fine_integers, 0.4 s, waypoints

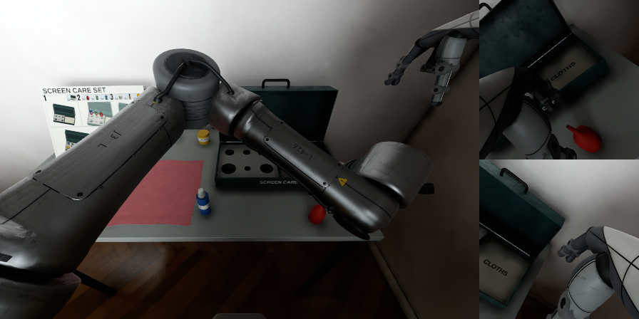R 539 -390 377, 0 0 -100, 100 0 0, 104, tips 9 -10 133, 26 112 135, 7 113 135, -11 43 71. L 428 -243 127, 0 0 -100, -100 0 0, 67, tips 12 -9 134, 26 -93 136, 6 -93 135, -11 -43 72. Base. Head 0 42. Camera 138 -3 524, 74 0 -67, 0 -100 0
53880,-38992,37706,-22187,-22202,8,10370,875,-1006,13303,2583,11220,13494,653,11268,13534,-1108,4336,7127,42836,-24271,12708,-22205,22219,0,6750,1179,-912,13391,2562,-9295,13581,635,-9268,13526,-1112,-4336,7156,0,0,0,0,7326

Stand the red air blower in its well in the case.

53809,-39109,37698,-22194,-22209,-5,10370,877,-993,13308,2491,11221,13493,655,11266,13535,-1097,4331,7275,42970,-24304,7956,-22266,22129,9,5738,1294,-1503,13392,2562,-8895,13581,634,-8664,13528,-1064,-4334,7167,26,17,-3,-3,7300
